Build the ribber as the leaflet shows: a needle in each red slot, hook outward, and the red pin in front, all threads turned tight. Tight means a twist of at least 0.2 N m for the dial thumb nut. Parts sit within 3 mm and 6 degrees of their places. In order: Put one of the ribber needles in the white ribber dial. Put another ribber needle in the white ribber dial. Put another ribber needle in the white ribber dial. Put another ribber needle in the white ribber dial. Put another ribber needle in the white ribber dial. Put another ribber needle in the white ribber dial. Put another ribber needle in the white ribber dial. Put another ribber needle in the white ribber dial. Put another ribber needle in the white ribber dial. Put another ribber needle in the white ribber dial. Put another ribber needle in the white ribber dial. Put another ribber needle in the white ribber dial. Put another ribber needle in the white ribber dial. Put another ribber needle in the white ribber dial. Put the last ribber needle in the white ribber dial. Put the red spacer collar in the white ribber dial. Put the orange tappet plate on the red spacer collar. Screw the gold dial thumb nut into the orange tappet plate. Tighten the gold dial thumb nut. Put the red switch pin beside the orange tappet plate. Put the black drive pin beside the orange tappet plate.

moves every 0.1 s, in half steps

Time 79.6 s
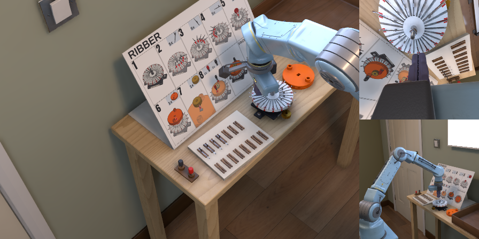C550 R529767492501600500528499404000e560676428

R508524509
R502508504500504500500
R500500500
hold
hold
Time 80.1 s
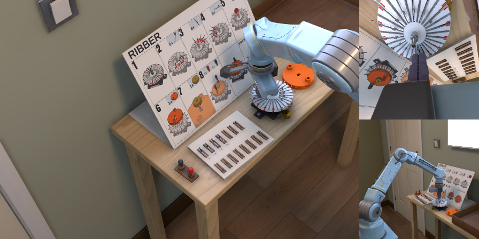C550 R530769493501600499524499403000e559678429

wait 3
R498502499
R498506499
R498508499
R500508500
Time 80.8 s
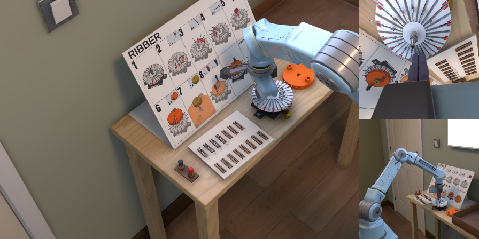C550 R529770493501600500524499403000e559678429

R500506500
R500506500
hold
hold
